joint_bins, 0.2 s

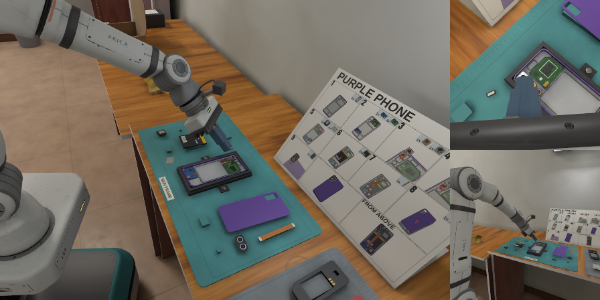R joints -20 9 113 -46 35 74, 598 101 52, 59 -22 -78, -35 -94 1, 0. Torso joints 280. Base. Camera 529 -441 513, 9 75 -66, 100 -7 6

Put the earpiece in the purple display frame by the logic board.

131 130 122 158 117 76 53 128 128 128 128
